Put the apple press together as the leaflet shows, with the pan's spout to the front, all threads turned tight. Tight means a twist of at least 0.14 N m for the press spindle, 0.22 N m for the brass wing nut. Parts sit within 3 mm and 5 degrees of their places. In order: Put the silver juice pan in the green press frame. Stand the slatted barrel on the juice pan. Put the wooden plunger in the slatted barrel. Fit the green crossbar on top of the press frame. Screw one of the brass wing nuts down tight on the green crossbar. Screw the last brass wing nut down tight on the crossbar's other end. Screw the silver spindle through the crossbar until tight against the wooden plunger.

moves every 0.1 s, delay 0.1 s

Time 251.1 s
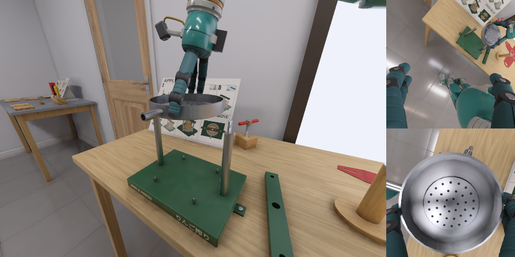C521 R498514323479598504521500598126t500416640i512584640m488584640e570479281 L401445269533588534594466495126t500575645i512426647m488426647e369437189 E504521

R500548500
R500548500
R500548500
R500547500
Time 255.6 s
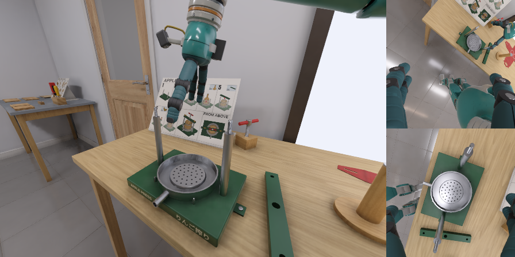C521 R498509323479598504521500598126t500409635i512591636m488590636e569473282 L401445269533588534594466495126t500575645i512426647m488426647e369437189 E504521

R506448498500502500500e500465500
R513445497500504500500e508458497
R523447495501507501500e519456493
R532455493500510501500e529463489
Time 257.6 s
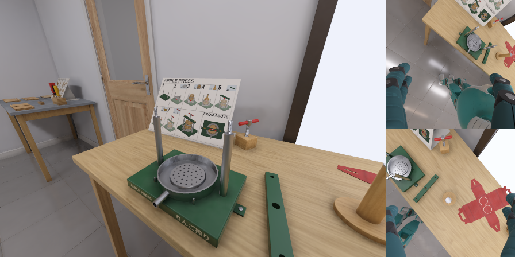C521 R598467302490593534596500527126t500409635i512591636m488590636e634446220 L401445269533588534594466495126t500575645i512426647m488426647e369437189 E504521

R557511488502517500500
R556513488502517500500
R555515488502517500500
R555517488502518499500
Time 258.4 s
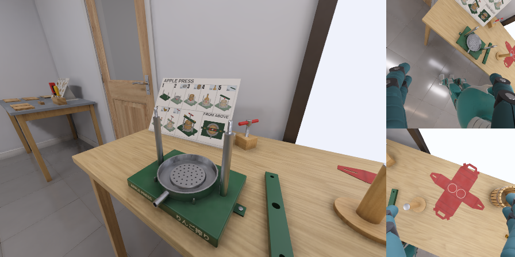C521 R644479292509591540598500478126t500409635i512591636m488590636e634439195 L401445269533588534594466495126t500575645i512426647m488426647e369437189 E504521

R550526490502516499500
R550528490502516499500
R550530490502516499500
R548531490502515499500
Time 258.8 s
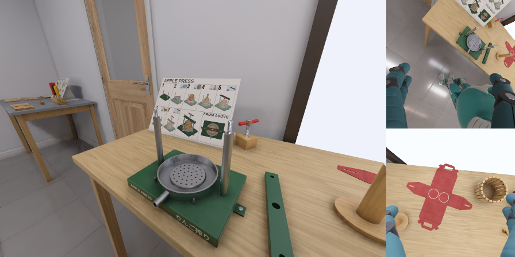C521 R670492286521590539588500452126t500409635i512591636m488590636e633438193 L401445269533588534594466495126t500575645i512426647m488426647e369437189 E504521

R547533490502515498500
R547534490502515498500
R544535492501514498500
R543536492501514498500
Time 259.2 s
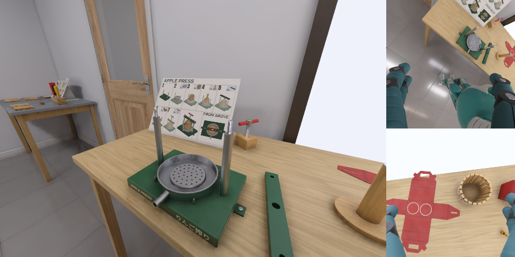C521 R689505282530588537577500436126t500409635i512591636m488590636e635442197 L401445269533588534594466495126t500575645i512426647m488426647e369437189 E504521

R540536492501513498500
R536533493501511499500
R527525495501508499500
R518518496501506499500
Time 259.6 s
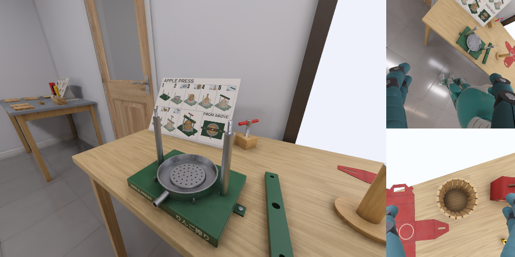C521 R707520279538587531563500422126t500409635i512591636m488590636e638452205 L401445269533588534594466495126t500575645i512426647m488426647e369437189 E504521

R509509499
R502503500500501499500
hold
hold
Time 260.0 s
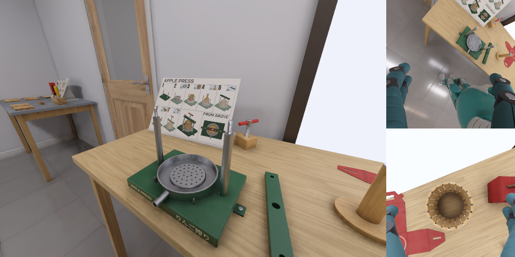C521 R712526278541586530559500419126t500409635i512591636m488590636e639456208 L401445269533588534594466495126t500575645i512426647m488426647e369437189 E504521

R500510502t500504503i500496503m500495503
R499522503t500512508i500488508m500488508
R499530503t500512508m500488508e501512509
R499531502t500512507i500489507m500489507e501512509
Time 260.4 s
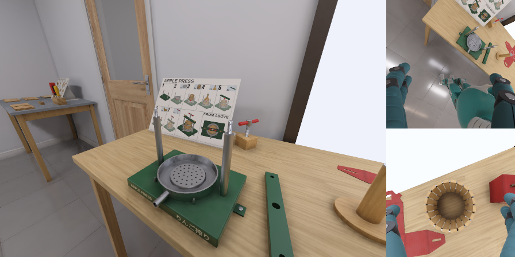C521 R712530278541586530559500419126t500413638i512587639m488586639e639459209 L401445269533588534594466495126t500575645i512426647m488426647e369437189 E504521

R500524501500500500500t500501500i500499500m500499500
R499520499t500507503i500494502m500494502
R501506500t500501501i500497502m500496502
Ri500499501m500498501
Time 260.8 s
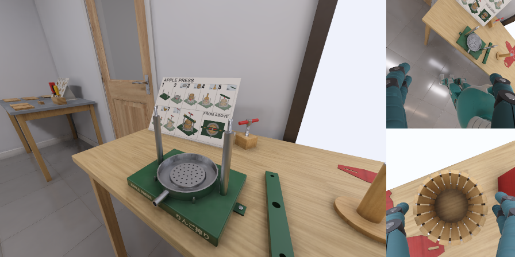C521 R712540279541586529559500419126t500422643i512578644m488577644e639463212 L401445269533588534594467495126t500575645i512426647m488426647e369437189 E504521

Rt500502501i500497502m500498501
Rt500506502i500490504m500492503
Rt500503501i500498502m500494501
Rt500510500i500493500m500488500
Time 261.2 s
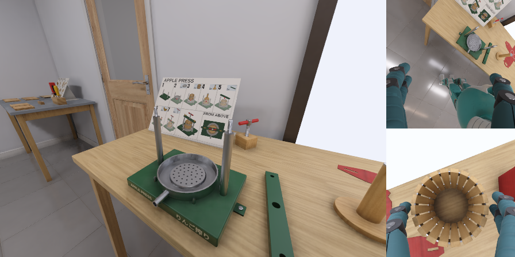C521 R712542279541587529559500419126t500426646i512573646m488572647e639463212 L401445269533588534594466495126t500575645i512426647m488426647e369437189 E504521

Rt500511500i500490499m500491499
Rm500497499
Rt500501501i500501500m500498501
Rt500510504i500495503m500488503
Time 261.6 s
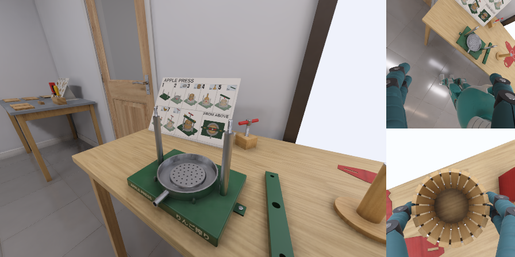C521 R712542279541587529559500419112t500434645i512564647m488564646e639463212 L401445269533588534594466495126t500575645i512426647m488426647e369437189 E504521

R500499500t500521504i500486504m500480503
Rt500524504i500482504m500478503
R500498500t500526502i500481502m500476501
R500488500
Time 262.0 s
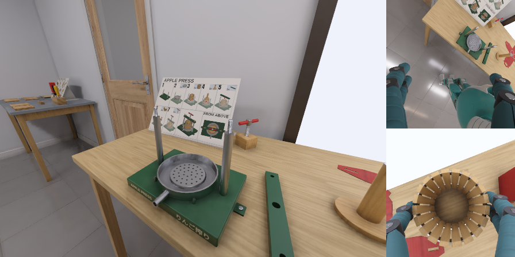C521 R712541279541587529559500419111t500436647i512564648m488563647e639463212 L401445269533588534594466495126t500575645i512426647m488426647e369437189 E504521

R498474501500499500500
R492458501500498500500m500475502
R483449502500497500500
R471451505500494500500
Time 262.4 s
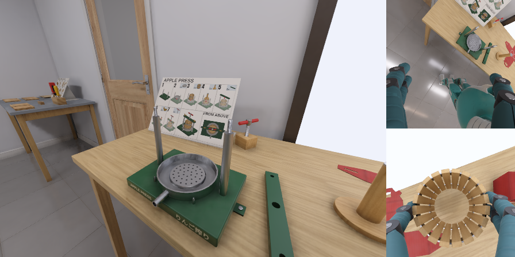C521 R709528279540587530560500420110t500436647i512564648m488563647e639457209 L401445269533588534594467495126t500575645i512426647m488426647e369437189 E504521

R461460507500492500500
R453468509500490500500
R447474511500489501500
R444478511500489501500
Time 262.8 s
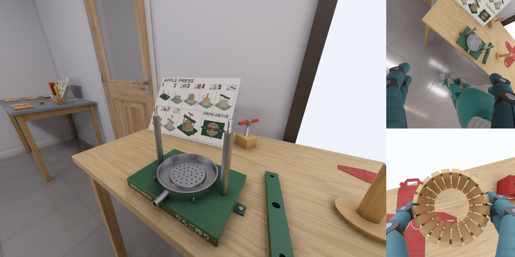C521 R691512283536586535570500429110t500436647i512563648m488563647e636445199 L401445269533588534594467495126t500575645i512426647m488426647e369437189 E504521

R444479511500489500500
R444480511500488500500
R444481511500488501500e498496492
R444482511500488501500
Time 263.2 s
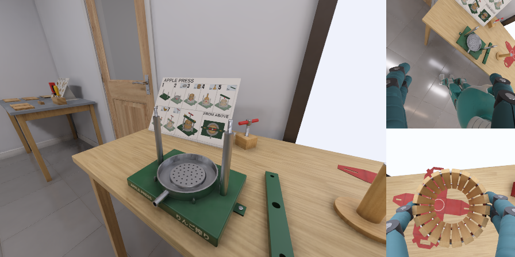C521 R663502289529586541583499444110t500436647i512563648m488563647e633438192 L401445269533588534594467495126t500575645i512426647m488426647e369437189 E504521

R444482512500488501500
R444484511500488501500
R444483512500488501500
R443484512500488500500
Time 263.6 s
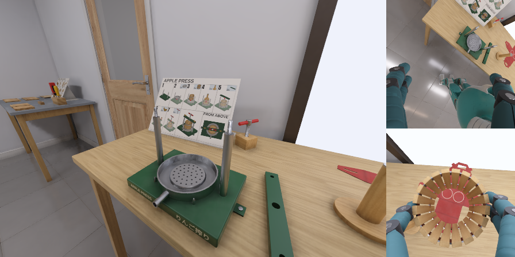C521 R641495293521586546591500458110t500436647i512563648m488563647e633438192 L401445269533588534594467495126t500575645i512426647m488426647e369437189 E504521

R443485512500488500500
R443487511500488500500t500524502i500483502
R442487511500488501500
R442488512500488501500
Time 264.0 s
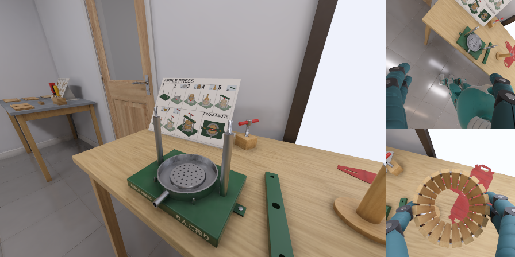C521 R612489299512586549597500477110t500436646i512563648m488563647e635443202 L401445269533588534594467495126t500575645i512426647m488426647e369437189 E504521

R442488512500488500500
R443489512500488500500
R443490512500488501500e493513548
R443492512500488501500t500522502i500484502e488509549
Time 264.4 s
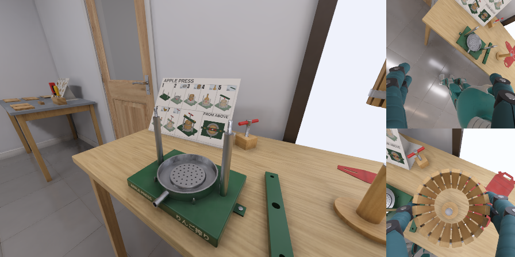C521 R590484304504587550600500493110t500436646i512564647m488563647e636449217 L401445269533588534594467495126t500575645i512426647m488426647e369437189 E504521

R442492512500488500500
R441494512500488500500
R441494512501488501500
R442496511500488501500t500522502i500485502m500476502
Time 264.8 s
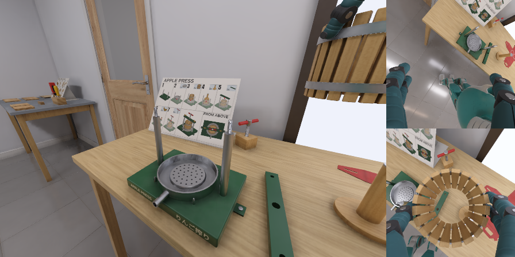C521 R563481309495587550599500511110t500436646i512563647m488563647e628453239 L401445269533588534594467495126t500575645i512426647m488426647e369437189 E504521

R443497511500488500500t500521502i500486502m500477502
R442498512500488500500e464499539
R442499512500488500500
R441501512501488500500
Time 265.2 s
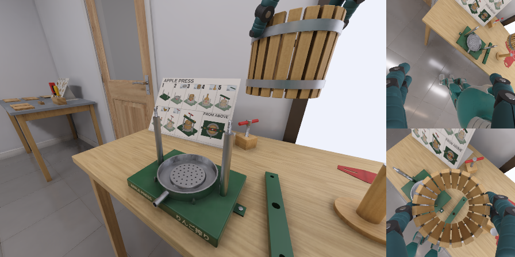C521 R538481314486587548596500529110t500436646i512563647m488563647e614455259 L401445269533588534594467495126t500575645i512426647m488426647e369437189 E504521

R442506512501488501500
R445513512500488501500
R450521510500489500500
R458533508501491500500e473516515
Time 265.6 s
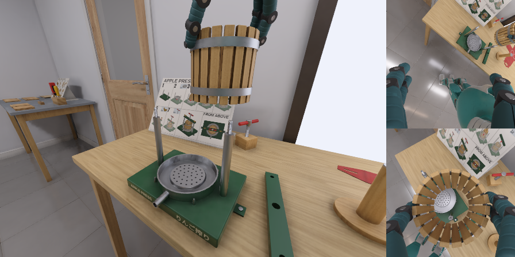C521 R512485320477587544589500546110t500436646i512563647m488563647e596457272 L401446269533588534594467495126t500575645i512426647m488426647e369437189 E504521

R467543507501493501500e481522511
R480546504500496501500e489526506
R490544502500498501500e496526502
R495539501t500520503i500487502e500523499
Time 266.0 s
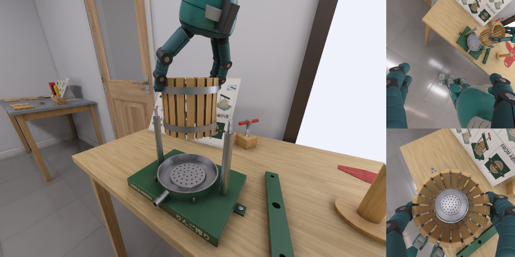C521 R499506322473586542584500554110t500436646i512563647m488563647e586468278 L401445269533588534594467495126t500575645i512426647m488426647e369437189 E504521

R499538500500499500500e501522499
R500535499e502520498
R500535499e502520498
R500529500e501517497
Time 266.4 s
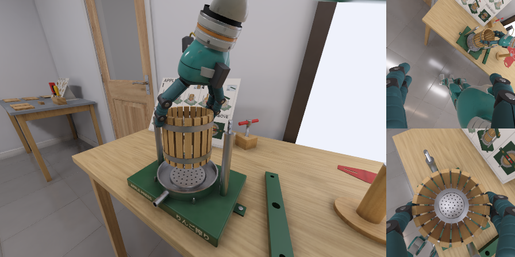C521 R498520322472587542584500555110t500436646i512563647m488563647e586475277 L401445269533588534594466495126t500575645i512426647m488426647e369437189 E504521

R501524500e501513498
R500512500
R501505499
R500498500
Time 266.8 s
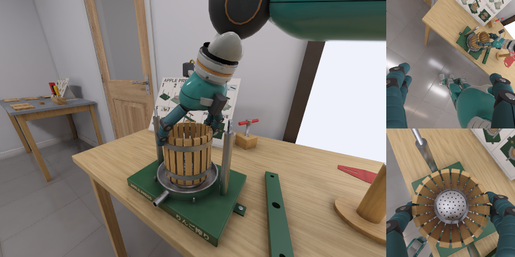C521 R499529322472586542584500555110t500436646i512563647m488562647e586481277 L401445269533588534594466495126t500575645i512426647m488426647e369437189 E504521

hold
R500500500
R500504500500501500500
R499509501500502499500
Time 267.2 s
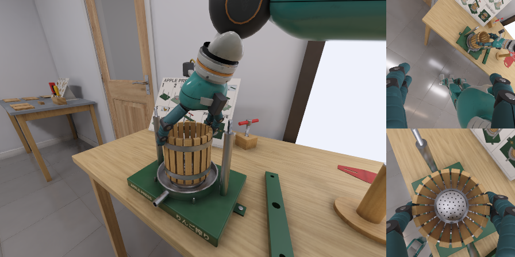C521 R499529323472586542584500554110t500436646i512563647m488562647e586481277 L401445269533588534594466495126t500575645i512426647m488426647e369437189 E504521

R499510501500502499500
R499509500
R500507500
R501506500
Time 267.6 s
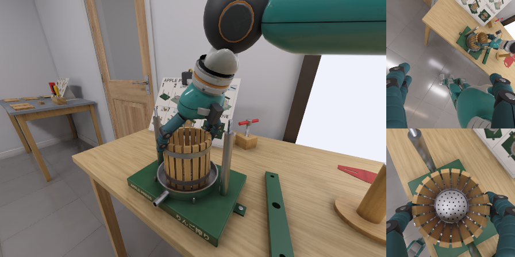C521 R498534323474587542585500553110t500436646i512563647m488562647e585484277 L401445269533588534594466495126t500575645i512426647m488426647e369437189 E504521

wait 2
R500501500t500515502i500491501m500483502
Rt500505501i500497501m500494501
Rt500499500i500501500m500501500
Rt500498500i500502500m500502500
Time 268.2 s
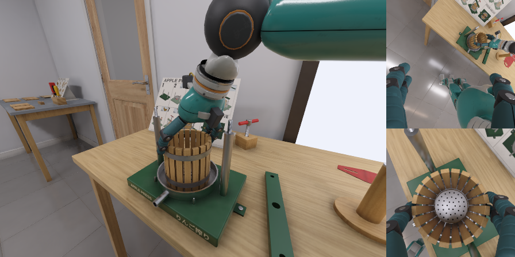C521 R498535323474587542585500553115t500433646i512565647m488565646e585485276 L401445269533588534594466495126t500575645i512426647m488426647e369437189 E504521

Rt500497500i500503500m500503500
Rt500497500i500504500m500504500
Rt500496500i500505500m500505500
Ri500503500m500504500
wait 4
R500487500t500510500i500493499m500491500
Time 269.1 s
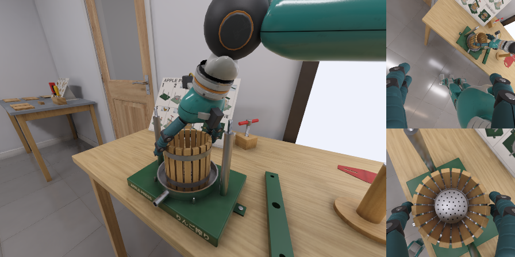C521 R498535323474587543585500553126t500428645i512571647m488571646e585485276 L401445269533588534594466495126t500575645i512426647m488426647e369437189 E504521

R501473499t500513500i500489499m500487500
R505461498t500511500i500489500m500488500e505476501
R511455496499500500500t500499500i500488500m500501500e510471500
R522457494t500492500i500488500
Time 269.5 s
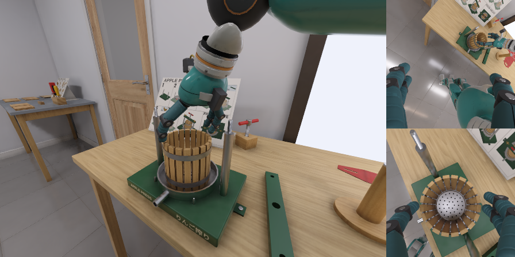C521 R499525322474587543585500553103t500440646i512561647m488560646e586479277 L401445269533588534594466495126t500575645i512426647m488426647e369437189 E504521

R533467490498499499500i500489500m500506500
R545477488i500488500
R553487485499499499500i500488500m500501500
R558495483500498500500t500499500i500488500e551493464
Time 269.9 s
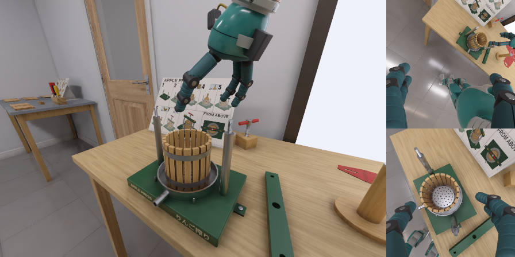C521 R513509318474587541585500553107t500432646i512547647m488565647e599470272 L401445269533588534594466495126t500575645i512426647m488426647e369437189 E504521

R558500483502498500500t500514501i500496500m500492501e551494457
R558505483503498499500t500508500i500498500m500497500e548495451
R557507483503498499500t500513499i500497500m500490500
R557509483502499498500t500511499m500490500
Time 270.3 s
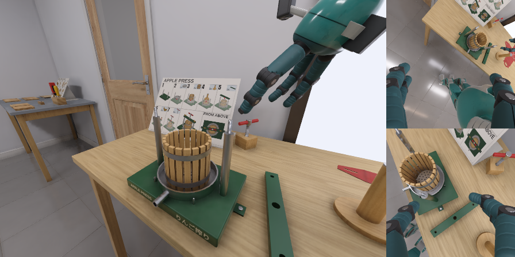C521 R539509311474586543583498556091t500441647i512538647m488561647e621468253 L401445269533588534594466495126t500575645i512426647m488426647e369437189 E504521

R557511484501499497500t500511500m500489500
R557512484499499498500t500510500i500499500m500489500
R557514484496499498500t500509500m500489500
R556515485494499498500t500508500m500489500
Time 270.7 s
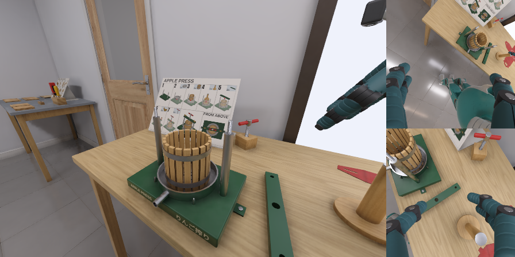C521 R564513303475586544582495557072t500453646i512535647m488549647e635462228 L401445269533588534594466495126t500575645i512426647m488426647e369437189 E504521

R552515487492499499500t500508500m500490500
R541512489493499499500t500506499i500495499m500496499
R528509492495499500500t500515497i500488498m500489498
R514505496t500503500i500499500m500498500
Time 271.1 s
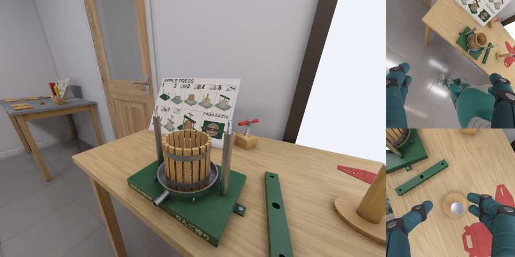C521 R586520297476591535581499559056t500462646i512534647m488537647e638455213 L401445269533588534594466495126t500575645i512426647m488426647e369437189 E504521

R505501499t500498501i500505501
Ri500507501m500502501
hold
R499502501t500503500i500497500m500496500
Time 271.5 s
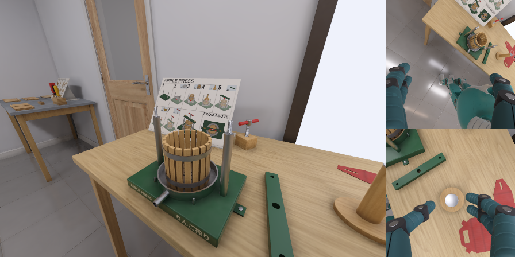C521 R590521296476591533581500559053t500465646i512534647m488535647e638454211 L401445269533588534594466495126t500575645i512426647m488426647e369437189 E504521

R498511502t500505499
R498520504t500503500i500497500m500497500
R499527503t500506499i500496499m500496499
R500529501t500501500i500499500m500499500
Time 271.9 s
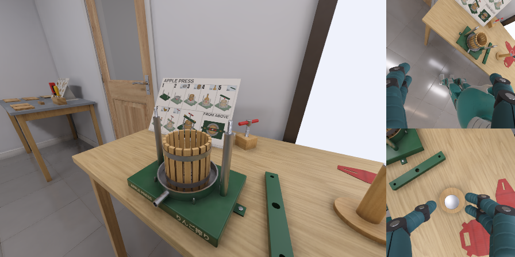C521 R590525297476591533581500559046t500468645i512532647m488532647e638457213 L401445269533588534594466495126t500575645i512426647m488426647e369437189 E504521

R500524500t500499500e500507505
R500517500
R500508500
R500504500
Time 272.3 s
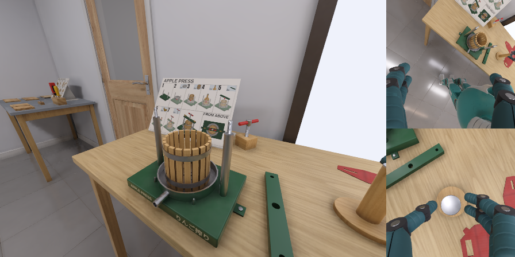C521 R589536297476591533581500559045t500469645i512531647m488531647e638461215 L401445269533588534594466495126t500575645i512426647m488426647e369437189 E504521

hold
hold
Rt500504500i500496500m500496500
Rt500512500i500488500m500488500
Ri500488500m500488500
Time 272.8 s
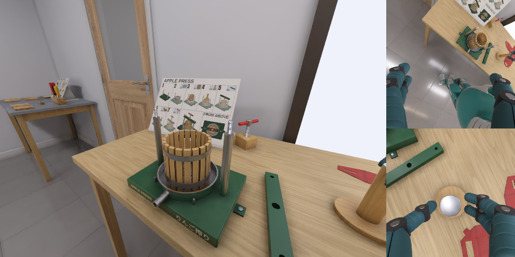C521 R590537297476591533581500559044t500469645i512530647m488530647e638461216 L401446269533588534594466495126t500575645i512426647m488426647e369437189 E504521

Rt500502500i500498500m500498500
Rt500507497i500494498m500494498
Rt500515494i500489496m500488496
R500498500t500521491i500484494m500484494
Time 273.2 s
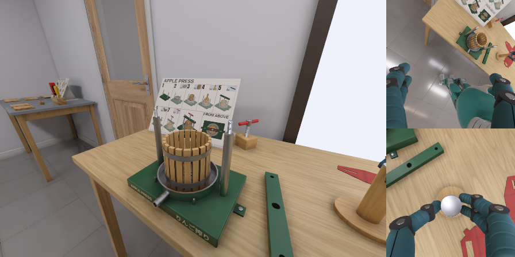C521 R590537297476591533581500559026t500478645i512521646m488521646e638461216 L401446269533588534594466495126t500575645i512426647m488426647e369437189 E504521

R500488500i500485494m500484494
R499476501t500521492i500483494m500482494
R495464505
R489455511500499500500
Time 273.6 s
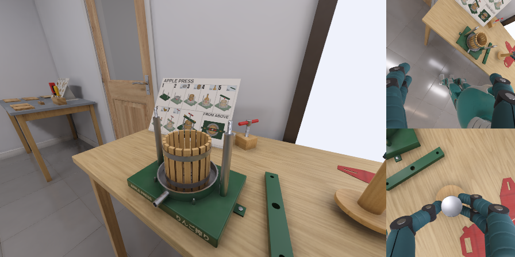C521 R589527298476591533581500559023t500480644i512520646m488520646e638458215 L401445269533588534594467495126t500575645i512426647m488426647e369437189 E504521

R480457519500498500500
R472465526500498500500
R464473532500498500500
R459479533500497500500t500519492i500484495m500483494
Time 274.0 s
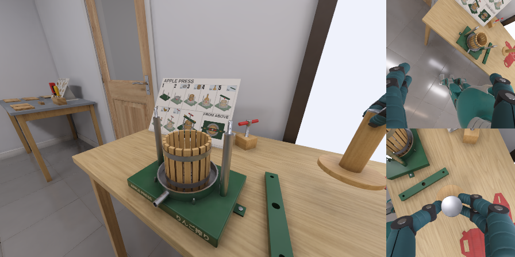C521 R577511309475591532579500561023t500480644i512520646m488520646e634461229 L401445269533588534594467495126t500575645i512426647m488426647e369437189 E504521

R454483531500497500500
R452484528500497500500e473504549
R450485524500497500500e470500545
R448484520501497500500t500518493i500485495m500484495e467499542
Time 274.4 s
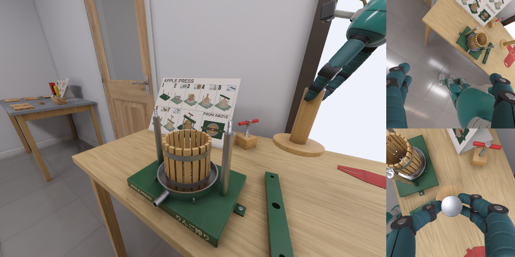C521 R559505320473592530576501565023t500480644i512520646m488520646e626464246 L401445269533588534594467495126t500575645i512426647m488426647e369437189 E504521

R446483516501498500500e465496538
R445485512500498500500e463495535
R446485507500497500500e463493530
R445484503501497500500t500517493i500486495m500485494e462492526
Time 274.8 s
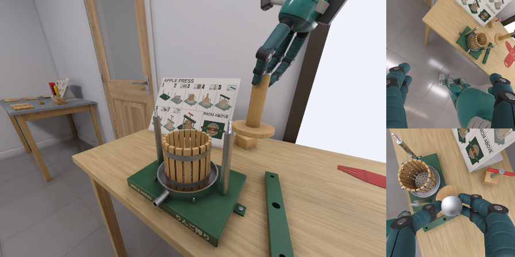C521 R532497327472592529573501568023t500480645i512520646m488520647e606461267 L401445269533588534594467495126t500575645i512426647m488426647e369437189 E504521

R444485498501497500500e461491523
R445486495500497501500m500485495e462490520
R453490493500498501500
R461494492500498500500
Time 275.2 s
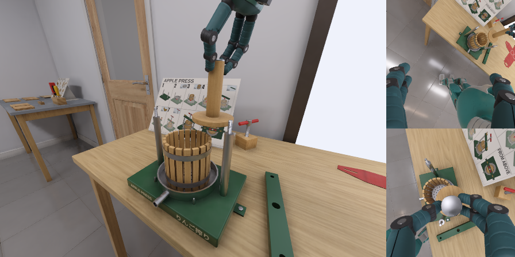C521 R508491325471591528570501571023t500480645i512520646m488520646e590457276 L401445269533588534594467495126t500575645i512426647m488426647e369437189 E504521

R471503493
R479513494501499501500
R488519496
R495520498
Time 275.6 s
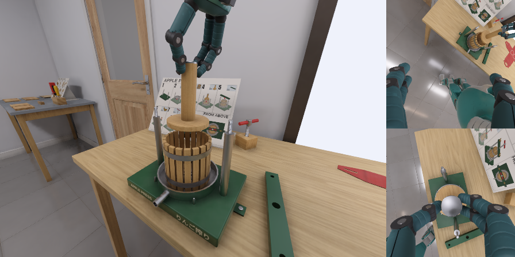C521 R499496323470591528569500572023t500480645i512520646m488520646e583460278 L401445269533588534594466495126t500575645i512426647m488426647e369437189 E504521

R499513500
hold
hold
hold
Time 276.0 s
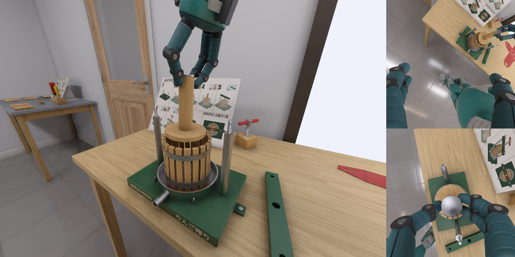C521 R498499323470591528569500572023t500480645i512520646m488520646e583462279 L401445269533588534594466495126t500575645i512426647m488426647e369437189 E504521

hold
R500501500499500499500
R499502500498500498500
R499502500498500498500
R499502500499500498500
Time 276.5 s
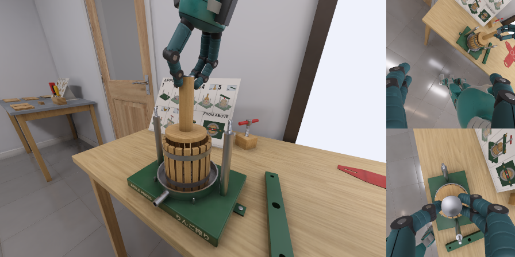C521 R498500323471592527569500572023t500480645i512520646m488520646e582461279 L401445269533588534594467495126t500575645i512426647m488426647e369437189 E504521

R499503500499500498500
R500503500
R500504500
R500504499
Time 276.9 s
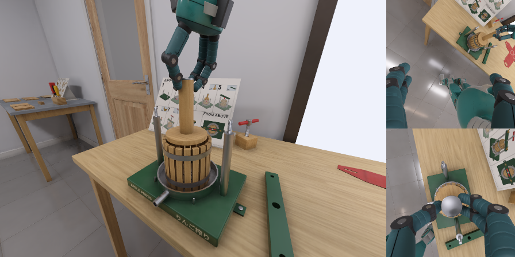C521 R498501323474593525569500572023t500480645i512520646m488520646e581461279 L401445269533588534594466495126t500575645i512426647m488426647e369437189 E504521

R500504499
R500504500
R500504500
R500501500
